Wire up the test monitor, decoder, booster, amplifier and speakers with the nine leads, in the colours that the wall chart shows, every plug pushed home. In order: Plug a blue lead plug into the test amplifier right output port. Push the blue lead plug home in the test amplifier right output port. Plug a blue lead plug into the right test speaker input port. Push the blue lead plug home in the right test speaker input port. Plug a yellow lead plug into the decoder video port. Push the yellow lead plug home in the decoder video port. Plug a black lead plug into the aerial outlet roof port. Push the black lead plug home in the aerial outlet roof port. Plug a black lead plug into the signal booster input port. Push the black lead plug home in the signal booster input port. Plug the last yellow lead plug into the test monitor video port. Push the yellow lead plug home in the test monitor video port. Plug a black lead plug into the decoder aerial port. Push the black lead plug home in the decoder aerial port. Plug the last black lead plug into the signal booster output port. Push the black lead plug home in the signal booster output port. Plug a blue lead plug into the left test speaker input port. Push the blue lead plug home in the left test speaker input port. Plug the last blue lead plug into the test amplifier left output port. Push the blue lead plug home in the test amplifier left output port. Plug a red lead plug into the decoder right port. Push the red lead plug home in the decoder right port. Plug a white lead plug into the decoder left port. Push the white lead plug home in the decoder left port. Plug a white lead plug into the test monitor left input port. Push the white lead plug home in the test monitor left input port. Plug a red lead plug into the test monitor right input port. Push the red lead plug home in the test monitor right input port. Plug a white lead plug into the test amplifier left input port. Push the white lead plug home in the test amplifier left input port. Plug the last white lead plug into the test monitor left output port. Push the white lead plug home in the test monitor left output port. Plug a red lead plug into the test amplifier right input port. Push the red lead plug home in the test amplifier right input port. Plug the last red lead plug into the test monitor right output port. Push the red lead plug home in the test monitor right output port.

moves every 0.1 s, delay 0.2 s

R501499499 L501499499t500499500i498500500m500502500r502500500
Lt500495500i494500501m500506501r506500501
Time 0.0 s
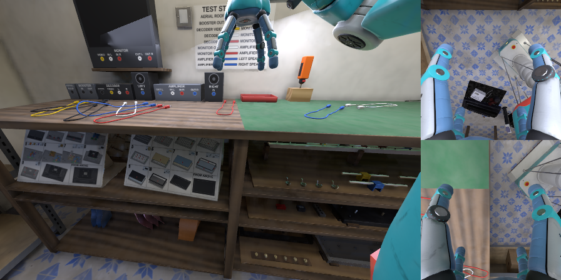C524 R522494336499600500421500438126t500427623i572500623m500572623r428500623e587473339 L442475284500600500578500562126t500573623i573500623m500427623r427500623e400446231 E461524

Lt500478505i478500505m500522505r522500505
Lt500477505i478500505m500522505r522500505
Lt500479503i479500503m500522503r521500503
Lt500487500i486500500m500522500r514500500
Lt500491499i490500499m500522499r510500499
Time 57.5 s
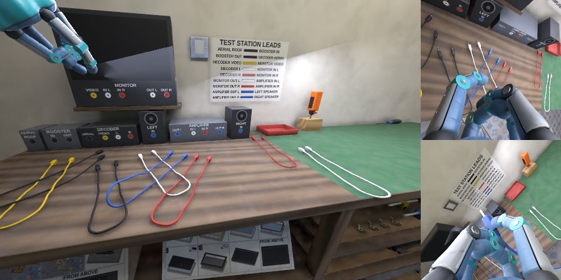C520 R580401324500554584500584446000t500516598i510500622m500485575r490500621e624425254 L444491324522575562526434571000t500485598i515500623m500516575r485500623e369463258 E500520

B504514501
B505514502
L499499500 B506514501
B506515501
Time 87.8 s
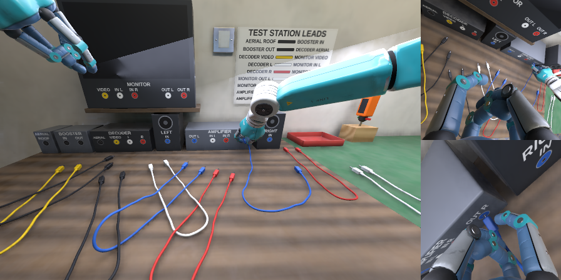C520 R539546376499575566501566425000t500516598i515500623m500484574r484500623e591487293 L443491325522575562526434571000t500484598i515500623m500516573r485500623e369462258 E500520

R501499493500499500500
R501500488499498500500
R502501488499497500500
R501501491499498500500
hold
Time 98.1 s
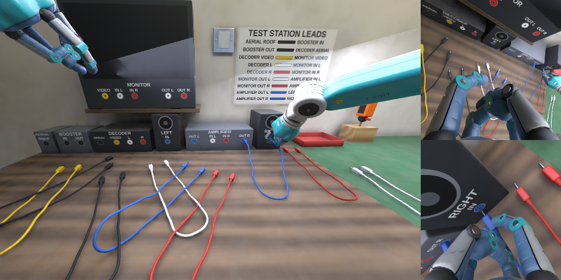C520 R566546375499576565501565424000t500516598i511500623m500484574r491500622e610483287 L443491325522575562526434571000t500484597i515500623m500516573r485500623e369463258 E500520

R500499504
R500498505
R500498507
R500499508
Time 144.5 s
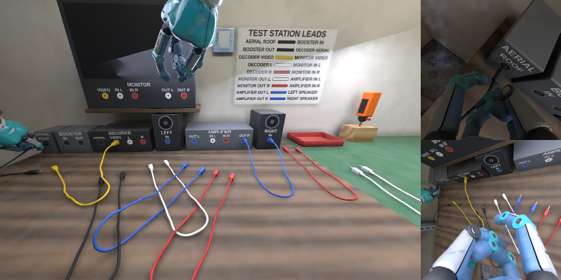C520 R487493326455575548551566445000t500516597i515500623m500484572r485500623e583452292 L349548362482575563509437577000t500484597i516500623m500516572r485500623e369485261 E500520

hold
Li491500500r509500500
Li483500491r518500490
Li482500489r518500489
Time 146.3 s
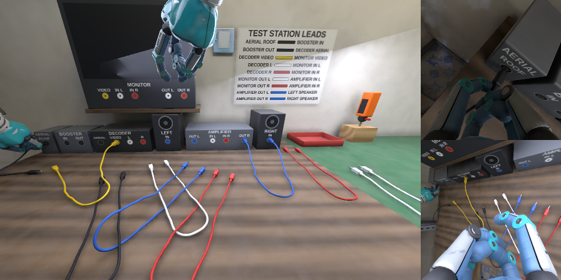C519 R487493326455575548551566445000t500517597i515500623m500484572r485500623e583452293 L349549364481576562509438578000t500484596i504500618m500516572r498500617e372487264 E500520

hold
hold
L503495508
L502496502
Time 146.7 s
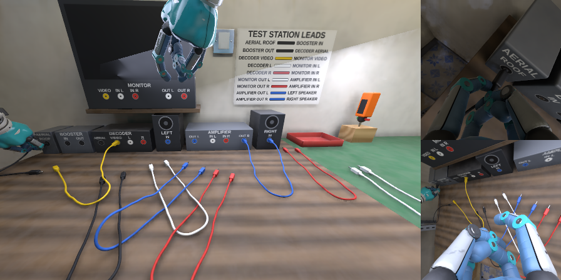C519 R487493326455575549551566445000t500516597i515500623m500484572r485500623e583452293 L348550365481576562509439579000t500483596i505500618m500516572r498500616e372487265 E500520

L501496501m500501507
hold
hold
hold
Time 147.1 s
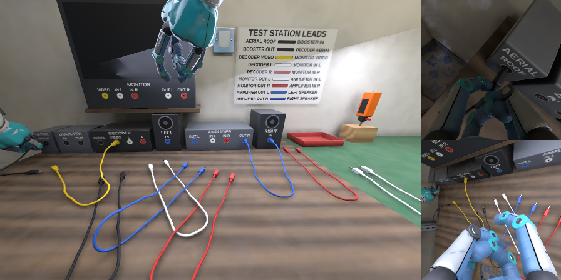C519 R487493326455575548551566445000t500516597i515500623m500484572r485500623e583452292 L348549364482575563509437578000t500483597i505500618m500516572r497500617e371487263 E500520

L503496505
L504495508
L504494510
L504494513
L504494517502501500500
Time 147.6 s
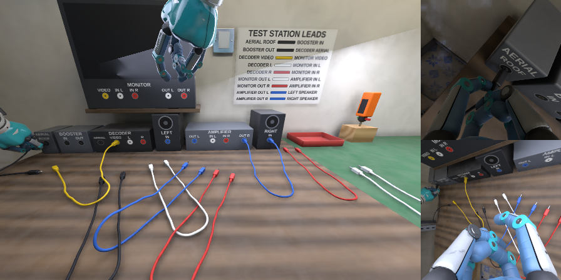C519 R487493326455575548551566445000t500516598i515500623m500484572r485500623e583452293 L349550364481576562509438578000t500483596i505500618m500516572r497500617e372487264 E500520

L504493519
L505493519
hold
hold
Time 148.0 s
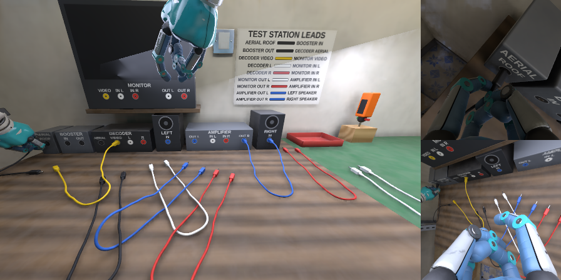C519 R487493326455575548551566445000t500516597i515500623m500484572r485500623e583452293 L349550366481577561509439579000t500483597i505500618m500516571r498500616e374488267 E500520

hold
hold
L504490513
L502491506
L500492498
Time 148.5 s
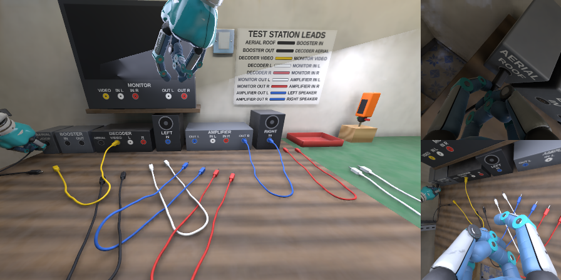C519 R487493326455575549551566445000t500517597i515500623m500484572r485500623e583452293 L349551366481577561509439579000t500483596i505500618m500516572r498500616e374488266 E500520

L500493497
L500495498
hold
hold
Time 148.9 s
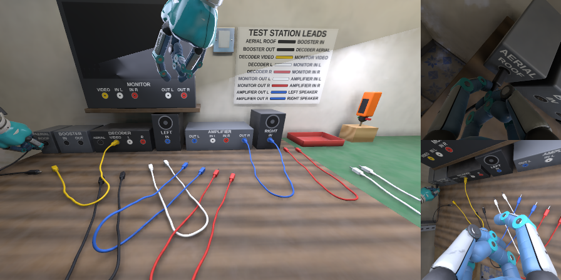C520 R487493326455575548551566445000t500516597i515500623m500484572r485500623e583452292 L349550365482575563509437577000t500483597i505500618m500516571r496500618e371487263 E500520

hold
hold
L500495498
L500494498
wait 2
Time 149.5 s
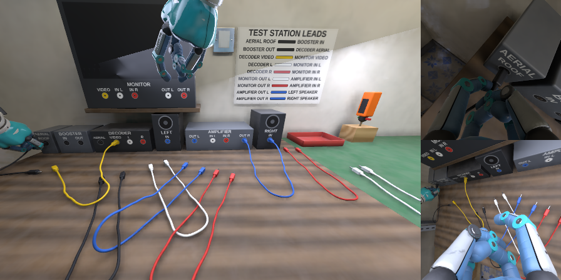C520 R487493326455575548551566445000t500517597i515500623m500484572r485500623e583452292 L349549364482575563509437577000t500484597i505500619m500516572r496500618e371486263 E500520

Li497500500r503500500
Li511500505r489500505
hold
Lr485500505
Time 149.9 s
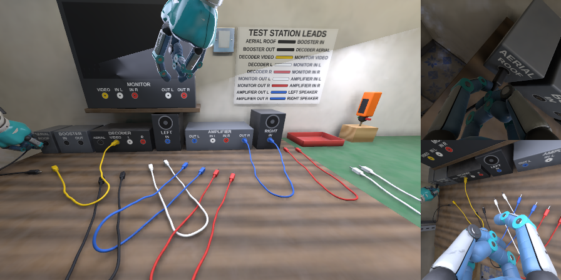C520 R487493326455575548551566445000t500516597i515500623m500484572r485500623e583452292 L349549364482575563509437577000t500483597i505500620m500516572r495500620e371486263 E500520

Li504500501r484500504
Lr489500502
Lr501500500
Lr506500499
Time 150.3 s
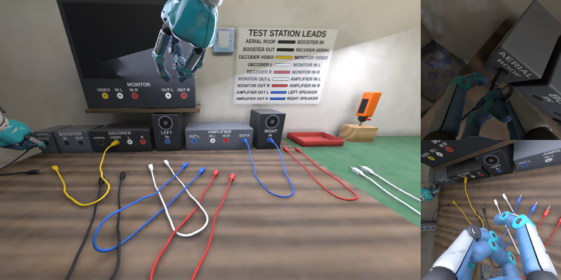C520 R487493326455575548551566445000t500517597i515500623m500484572r485500623e583452292 L349548365482575564509437577000t500484597i515500623m500516572r479500625e371486263 E500520

Lr507500498
Lr505500499
Lr503500499
hold
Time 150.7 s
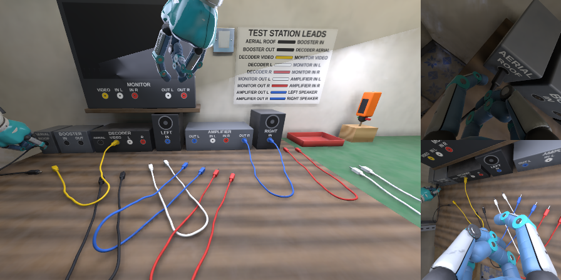C520 R487493326455575548551566445000t500517597i515500623m500484571r485500623e583452292 L349548364482575564509437577000t500483597i515500623m500516572r483500624e371486263 E500520

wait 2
L500499499
L500500500
L500500500
hold
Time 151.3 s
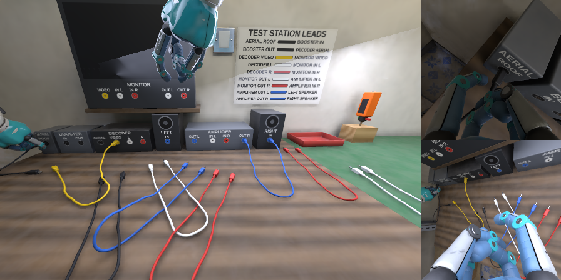C520 R487493326455575548551566445000t500517597i515500623m500484572r485500623e583452292 L349549365482575564509437577000t500483597i515500623m500516571r485500623e371486263 E500520

hold
L500489489499507499500
L500480478498515497500
L502478473497522496500
L506484474495528496500
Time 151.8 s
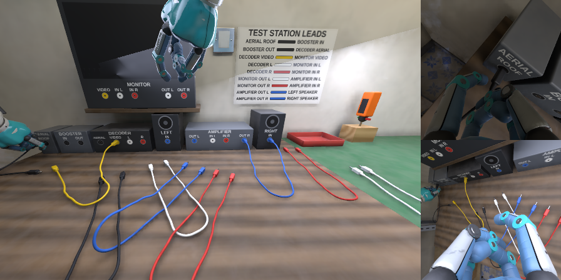C520 R487493326455575548551566444000t500516597i515500623m500484572r485500623e583452292 L349546362487576564514438577000t500484597i515500623m500516571r485500623e368484258 E500520

L510491476495531496500
L514497477495532496500
L516501476494533497500
L517504477493533498500
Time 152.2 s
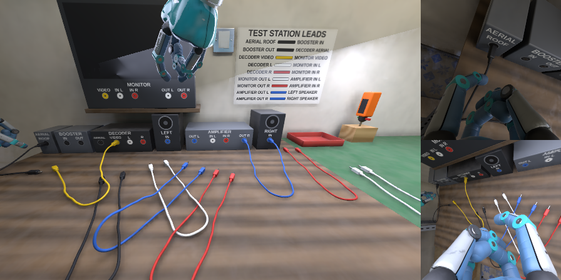C520 R487493326455575548551566445000t500517597i515500623m500484572r485500623e583452292 L353541351517580558541441570000t500483597i515500623m500516571r485500623e365484252 E500520

L516508478493532499500
L516511480494531499500
L514512481495526500500
L512511483496520501500
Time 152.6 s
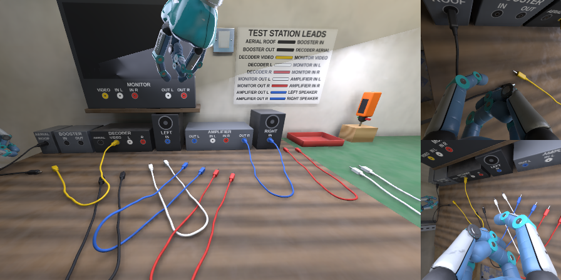C520 R487493326455575548551566445000t500517597i515500623m500484572r485500623e583452292 L360544341541584536568445549000t500483597i515500623m500516571r485500623e368488258 E500520

L507506489497511501500
hold
hold
hold
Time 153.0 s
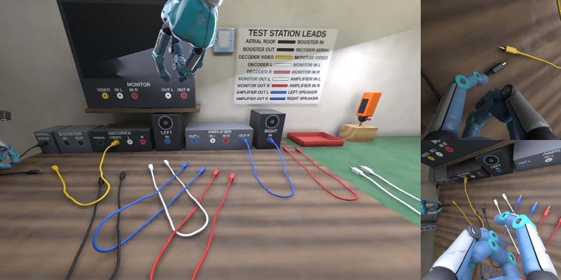C520 R487493326455575548551566445000t500516597i515500623m500484572r485500623e583452292 L365549336548585521579448533000t500484597i515500623m500516571r485500623e370490260 E500520

L510505503500499500500
L520511507500498500500
L518514507500498500500
L510511504
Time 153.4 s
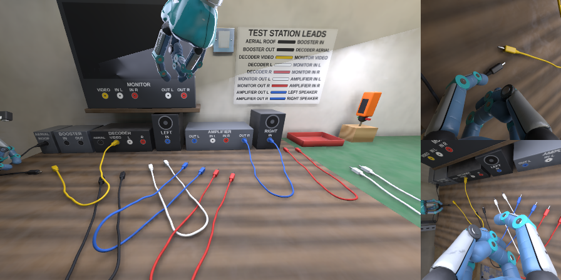C520 R487493326455575548551566445000t500517597i515500623m500484572r485500623e583452292 L368550337548585521578448534000t500483597i515500623m500516571r485500623e370491260 E500520

L505509501501499500500
L502507500
L500503499
hold
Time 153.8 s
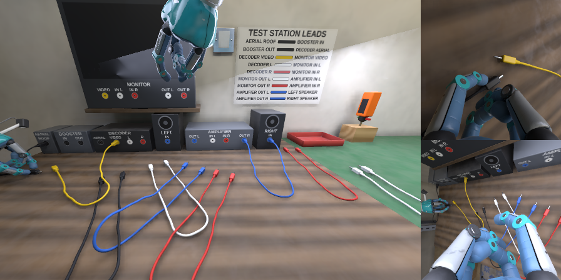C520 R487493326455575548551566445000t500516597i515500623m500484572r485500623e583452292 L372556338547585522578448535000t500484597i515500623m500516571r485500623e371493261 E500520

hold
Li490500499r508500500
Li484500492r516500492
Li483500490r517500490
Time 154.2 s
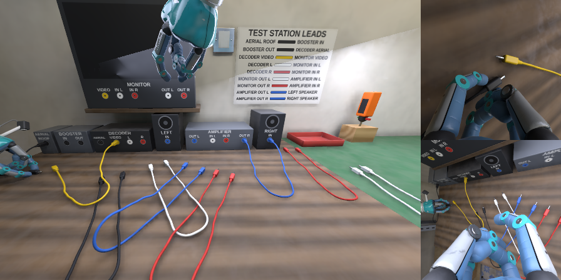C520 R487493326455575548551566445000t500517597i515500623m500484572r485500623e583452292 L372556338547585522578448535000t500483597i513500623m500516571r486500623e371494261 E500520

Li482500489r518500489
Li482500489r518500489
Li483500489
hold
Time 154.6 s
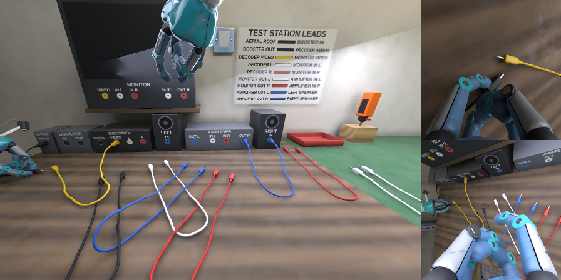C520 R487493326455575548551566445000t500517597i515500623m500484571r485500623e583452292 L371556338547585522578448535000t500484597i509500622m500516571r489500622e371494261 E500520

hold
hold
L505491498500497500500
L509483496500493499500
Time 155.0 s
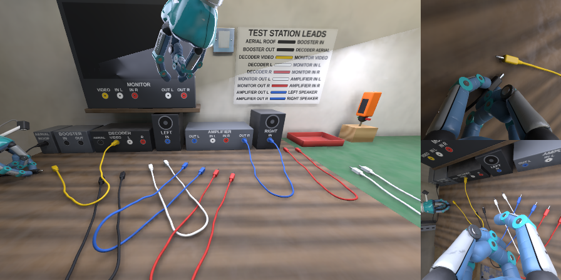C520 R487493326455575548551566445000t500516597i515500623m500484572r485500623e583452292 L371556338547585522578448535000t500484597i509500621m500516571r489500622e371494261 E500520

L509480495501488498500
L508483497501483498500e485483478
L505485503501481499500e490483484
L503488508501481499500e494488491
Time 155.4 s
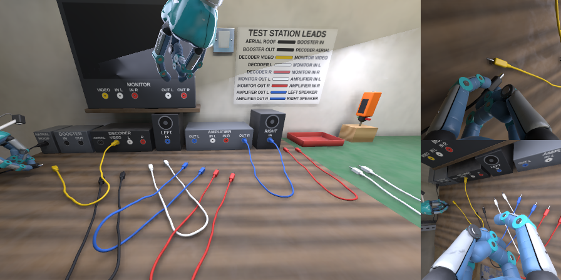C519 R487493326455575548551566445000t500517597i515500623m500484572r485500623e583452292 L375550338544584531570446548000t500483597i509500621m500516571r489500622e365487252 E500520

L500492512502482498500e498493496
L497496513502482498500
L496496514502481499500
L496500513502481499500
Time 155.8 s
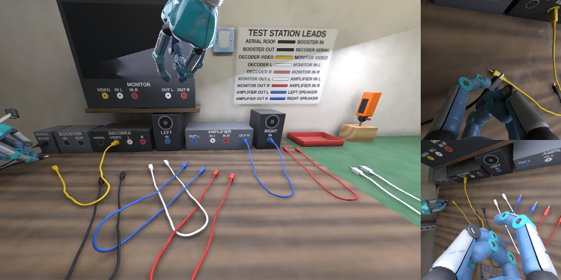C520 R487494326455575548551566445000t500516597i515500623m500484572r485500623e583452292 L375547343536583543553444564000t500484597i509500621m500516571r489500622e363484250 E500520

L496499514502481499500
L495499514502481499500
L495499514502481499500
L496500514502482500500
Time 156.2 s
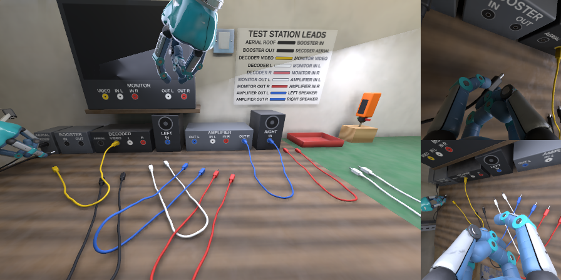C520 R487494326455575548551566445000t500517597i515500623m500484572r485500623e583452292 L373548349523581554532442575000t500483597i509500621m500516571r489500622e364483251 E500520

L496500513502482500500
L496499513502481500500
L495499514502480500500
L495499515502482500500
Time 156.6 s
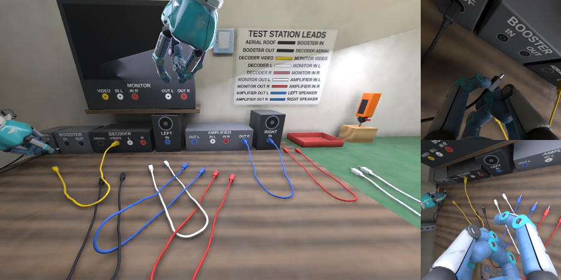C520 R487494326455575548551566445000t500517597i515500623m500484571r485500623e583452292 L370548355508580560511439579000t500484597i509500621m500516571r489500622e366482255 E500520

L495500515501488500500
L494500514
L496499508500498500500
L499499502
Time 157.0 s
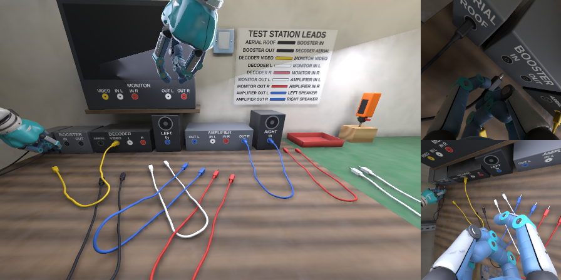C520 R487494326455575548551566445000t500516597i515500623m500484572r485500623e583452292 L368549362497579562496438579000t500484597i509500621m500516571r489500622e369483261 E500520

hold
L500498499
hold
L500499501500497500500
L501499503500493500500
